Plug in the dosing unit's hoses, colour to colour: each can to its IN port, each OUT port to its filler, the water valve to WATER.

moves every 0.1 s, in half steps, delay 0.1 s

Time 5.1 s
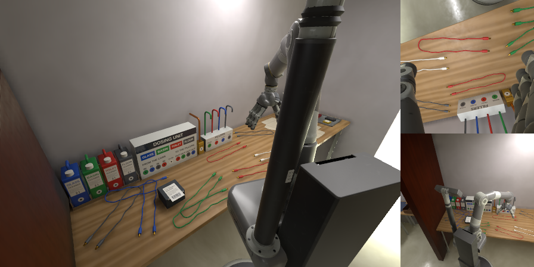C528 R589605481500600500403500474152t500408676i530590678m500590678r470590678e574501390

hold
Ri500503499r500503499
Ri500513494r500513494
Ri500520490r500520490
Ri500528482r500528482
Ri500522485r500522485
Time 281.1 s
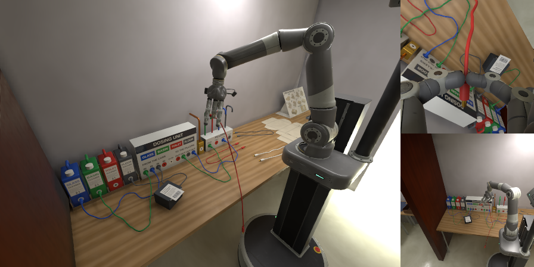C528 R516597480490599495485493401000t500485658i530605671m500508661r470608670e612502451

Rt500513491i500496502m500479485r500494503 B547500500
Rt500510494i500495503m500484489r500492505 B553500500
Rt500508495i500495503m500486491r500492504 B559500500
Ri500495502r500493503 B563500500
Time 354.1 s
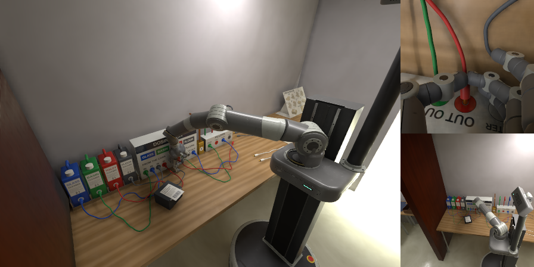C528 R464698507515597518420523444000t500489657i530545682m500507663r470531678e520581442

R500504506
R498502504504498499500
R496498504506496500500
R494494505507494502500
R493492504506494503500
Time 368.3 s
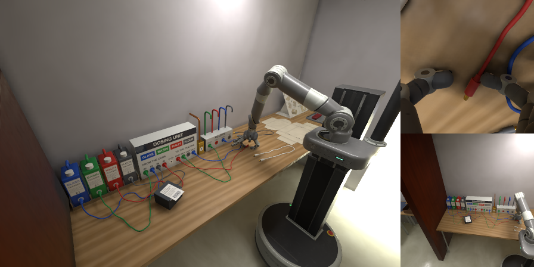C528 R597706567497599511407494535038t500468658i530624658m500529660r470623658e605550513

Rr500500499
hold
Rr500501498
Rr500505495
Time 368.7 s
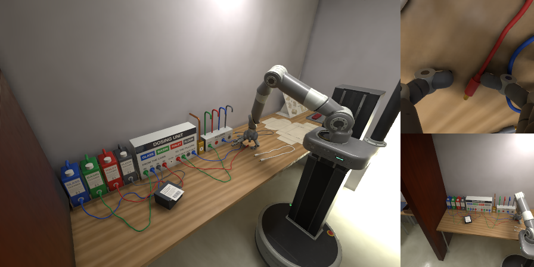C528 R597706567497599510407494535038t500468658i530624658m500529660r470622660e605550513

Rt500503500m500498500r500506494
R502500493500504500500t500511500m500489500
R504500483500508500500t500503499i500499500m500495498r500505496
R504500478500510500500t500502499i500498501m500495498r500503497
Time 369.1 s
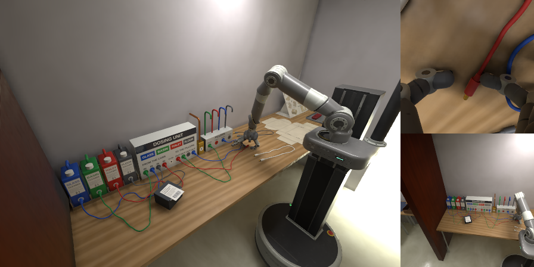C528 R597706567497599510407494537033t500471658i530624658m500527660r470619662e605550512

R503500476500512500500t500502499i500498502m500497498r500502498
R504500478499512499500i500500499m500496499r500500499
R504500480499510499500t500503499i500501499m500496499r500501499
R502502487500506500500t500504499m500495499r500501499
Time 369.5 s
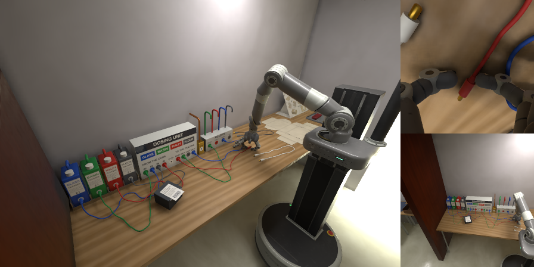C528 R598706562499599511410494544023t500475657i530619662m500521658r470618663e604549509

R502500496t500500501i500507494m500501502r500508493
Rt500501500m500499501
Rt500508497i500504496m500489495r500505496
Rt500515493i500497502m500478488r500499501
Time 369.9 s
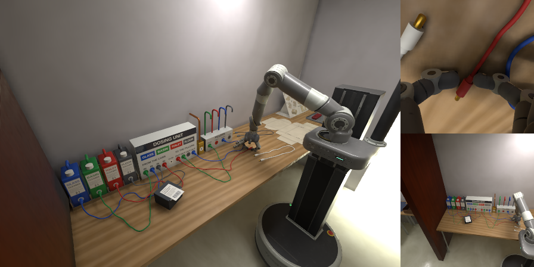C528 R598706560499599511411494546019t500477657i530621661m500519659r470619662e604549509

Rt500515493i500492506m500478488r500494504
Rt500497503i500508493m500509506r500505495
Rm500512508r500508492
Rt500495503i500513489m500515508r500512490
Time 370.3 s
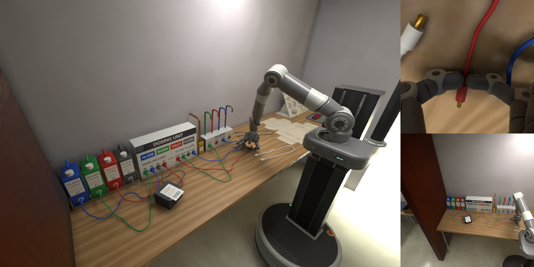C528 R598706560499599511412494546002t500483656i530613667m500509655r470616664e604549509

Rt500497502i500505496m500507503r500509492
R499500499m500501500
Rm500498499
Rm500498499
